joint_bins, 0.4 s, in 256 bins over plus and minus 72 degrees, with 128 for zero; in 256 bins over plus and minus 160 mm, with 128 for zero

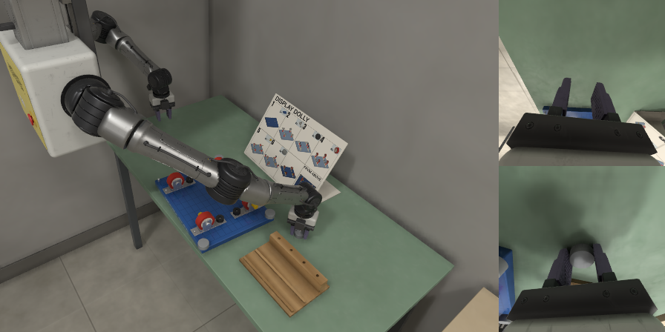R joints 53 45 -78 40 84 -61 -37, 550 -537 18, 0 0 -100, 52 -86 0, 37. L joints 80 46 -113 115 70 -66 -26, 420 210 149, 0 0 -100, 98 -17 0, 36. Torso joints 484. Base. Camera -191 -1106 1052, 50 59 -63, 79 -61 6

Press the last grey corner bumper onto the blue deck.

129 132 128 135 127 126 132 73 128 128 128 128 128 128 128 98 128 128 128 128
